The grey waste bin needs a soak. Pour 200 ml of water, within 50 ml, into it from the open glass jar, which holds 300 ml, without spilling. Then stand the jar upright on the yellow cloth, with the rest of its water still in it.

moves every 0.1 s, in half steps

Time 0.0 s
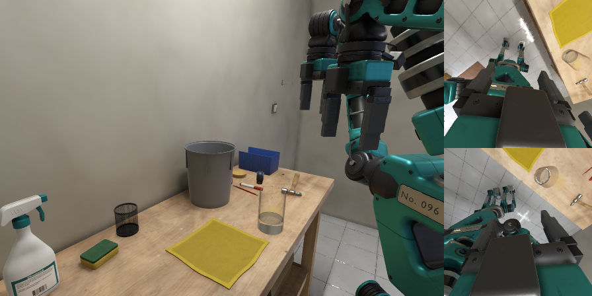C515 R563515417500600500482500598094e613495458 L555522354500600500483500598094e584489290

R500500500500500500460
R496508507500502500460
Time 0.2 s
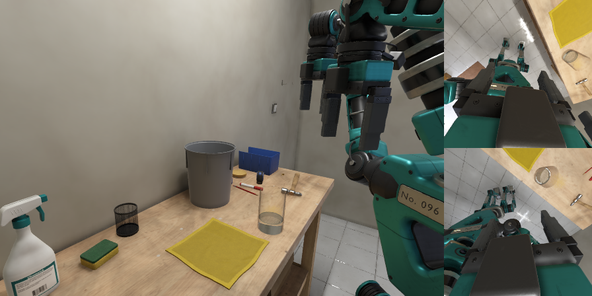C515 R563515417500600500483500598092e613495458 L555522354500600500483500598094e584489290

R486518520501506501460e486516523
R478532534503514503460e482526533
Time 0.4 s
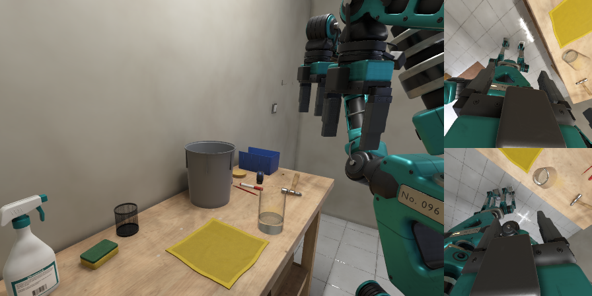C515 R562517420499600501486499599074e612497460 L555522354500600500483500598094e584489290

R470546546504520504466e491530533
R465558550507526507500
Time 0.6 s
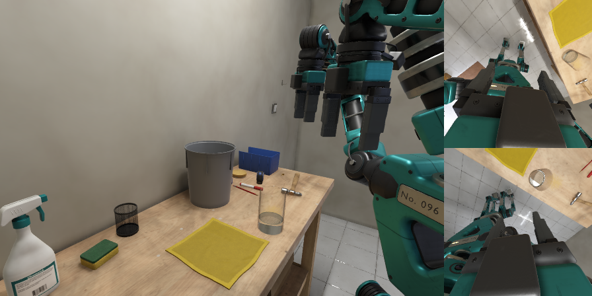C515 R558523425498600503495497600056e611500464 L555522354500600500483500598094e584489290

R464566554507530510500e509530525
R464570554507534510500e513530524
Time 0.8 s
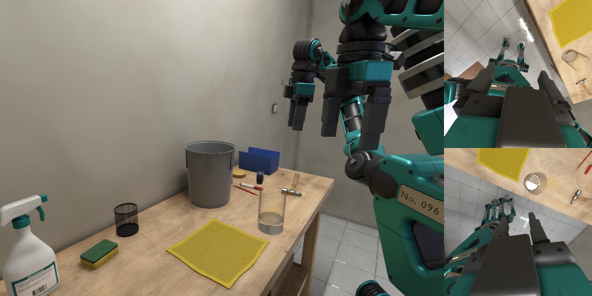C515 R554531431495600506507494600045e612503467 L555522354500600500483500598094e584489290

R467572551507536510500e509530522
R470572546506534511500e507530521
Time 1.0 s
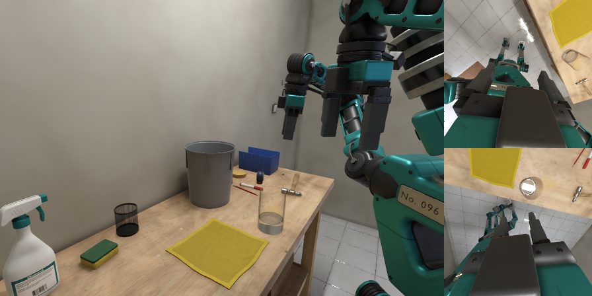C515 R551537435493599509517493598045e613507469 L555522354500600500483500598094e584489290

R471572542506534511500
R472572540507534513500
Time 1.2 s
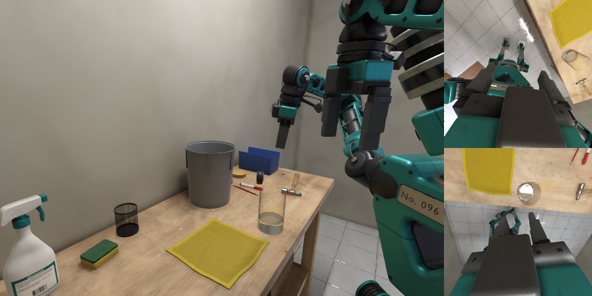C515 R547547441490599513533491594045e614510472 L555522354500600500483500598094e584489290

R475574537506534514500
R477576533503534514500e512520511
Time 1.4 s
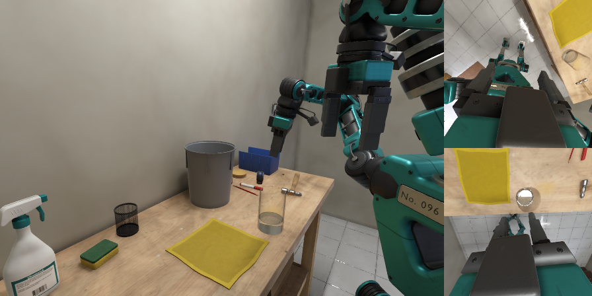C515 R545555445486598516546492588045e614513474 L555522354500600500483500598094e584489290

R478578531503534514500e507518510
R482582530503534514500e500524514
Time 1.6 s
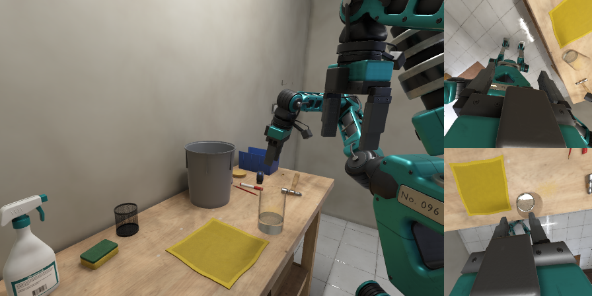C515 R542564449484597519557493582045e615515475 L555522354500600500483500598094e584489290

R482590527503534514500
R485588521503530514500
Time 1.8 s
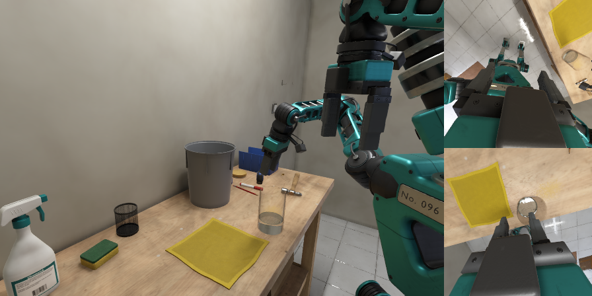C515 R541574452481596523568496574045e615518476 L555522354500600500483500598094e584489290

R492578514502524513500
R494562509502518510500
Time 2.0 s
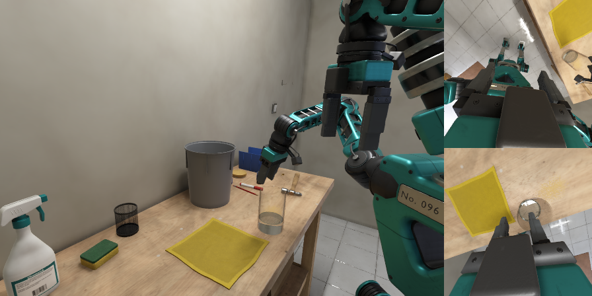C515 R540581453479595524572498569045e614518477 L555522354500600500483500598094e584489290

R496546504502512507500
R499530501500506503500
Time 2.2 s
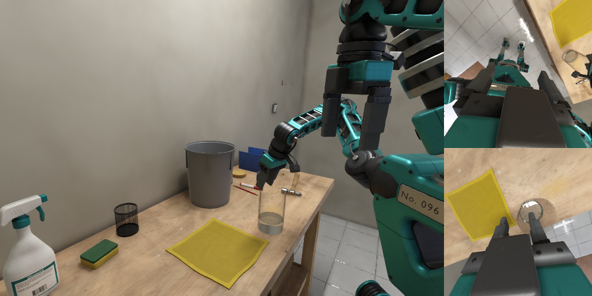C515 R539587453478594526576500565045e613519477 L555522354500600500483500598094e584489290

hold
hold
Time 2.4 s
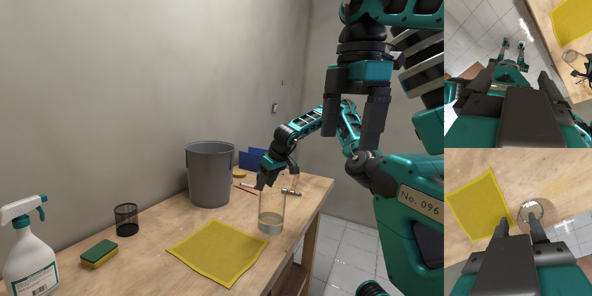C515 R539588453478594526576500565045e612519477 L555522354500600500483500598094e584489290

hold
hold
R500516500
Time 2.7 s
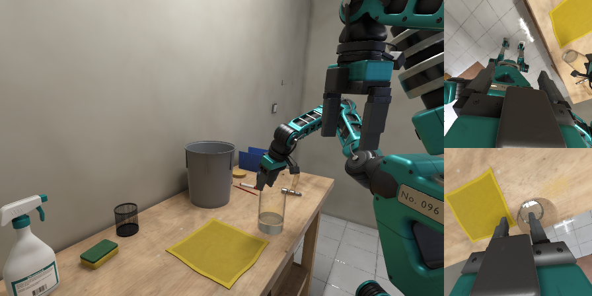C515 R539588453478594526576500565045e612519477 L555522354500600500483500598094e584489290

R501534499
R503550497
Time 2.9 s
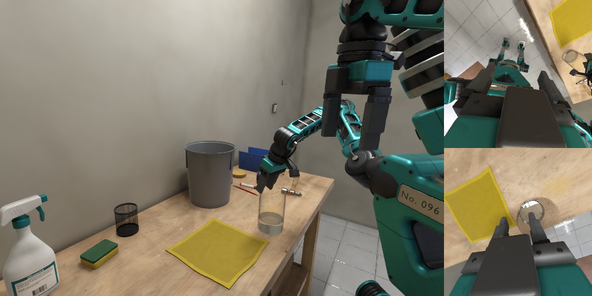C515 R540591453478594526576500565045e611520478 L555522354500600500483500598094e584489290

R500558497
R499558499
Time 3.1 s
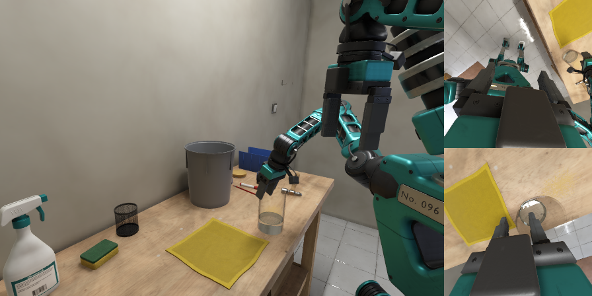C515 R540598453478594526576500565045e608521479 L555522354500600500483500598094e584489290

R500550500500500500460
R501536499500500500460
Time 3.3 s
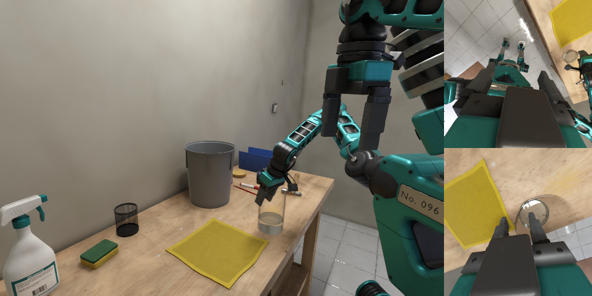C515 R540604453478594526576500565045e606523480 L555522354500600500483500598094e584489290

R501522499500500500460
R500510500500500500460
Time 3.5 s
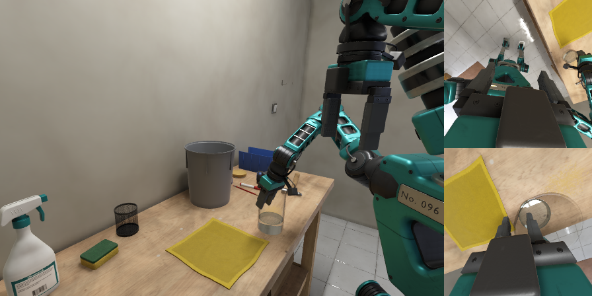C515 R540606453478594526576500564031e604524480 L555522354500600500483500598094e584489290

hold
hold
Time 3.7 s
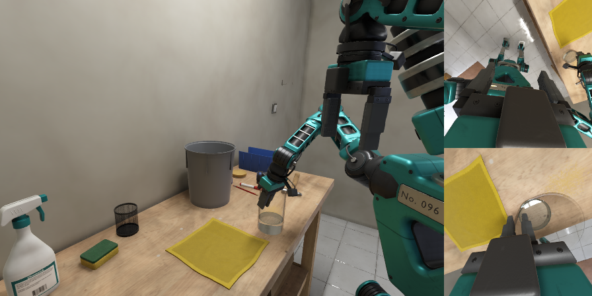C515 R540607453478594526576500565018e604524480 L555522354500600500483500598094e584489290

hold
hold
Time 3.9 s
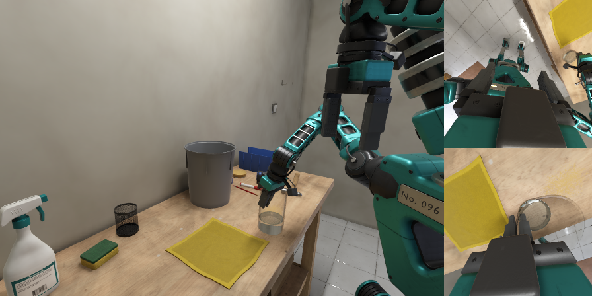C515 R540606453479594527576499565010e604524480 L555522354500600500483500598094e584489290

hold
hold
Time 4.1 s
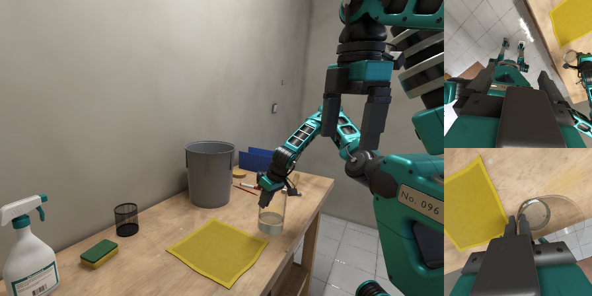C515 R540606453479594527576498565010e604524480 L555522354500600500483500598094e584489290

hold
R499486499499500501500
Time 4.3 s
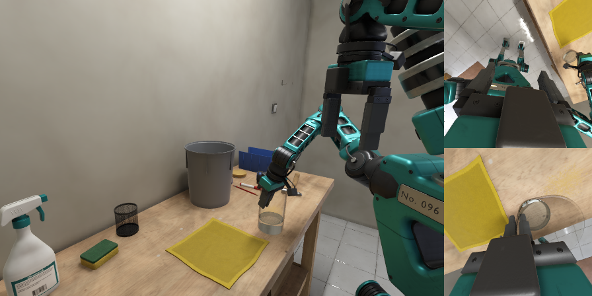C515 R540606453479594527576498565010e604524480 L555522354500600500483500598094e584489290

R497468500
R492444506501500501500
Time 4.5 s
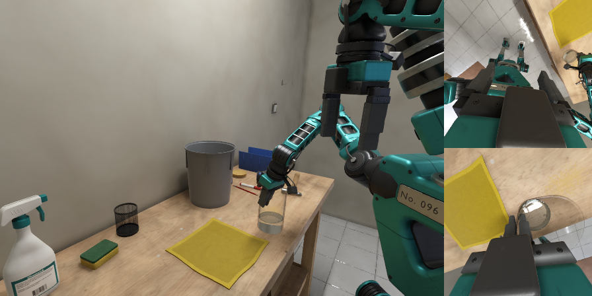C515 R539604453478594525576500565010e606523480 L555522354500600500483500598094e584489290

R485426507500500503500
R472412512496500507500
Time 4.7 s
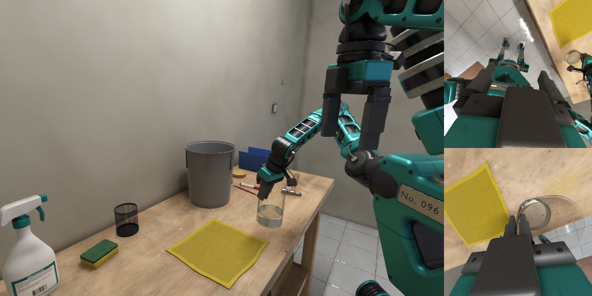C515 R538599453478594525576501565010e608521479 L555522354500600500483500598094e584489290

R461408518492498511500
R451408519490498516500
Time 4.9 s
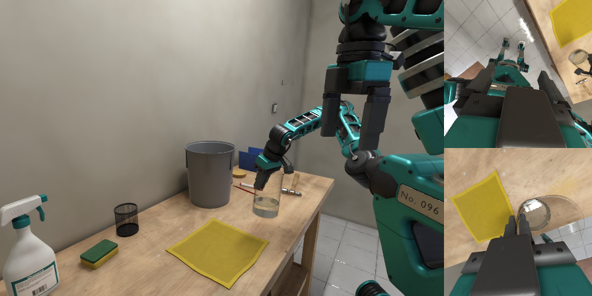C515 R534587455474594521576507565010e612520478 L555522354500600500483500598094e584489290

R447410521490500516500
R442414522488500516500
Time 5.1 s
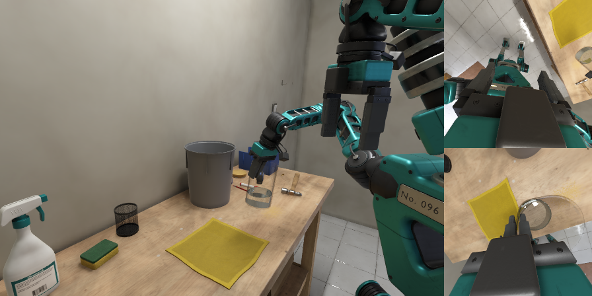C515 R528577458468593517575514564010e613521478 L555522354500600500483500598094e584489290

R437418525485500519500
R434418525485500521500
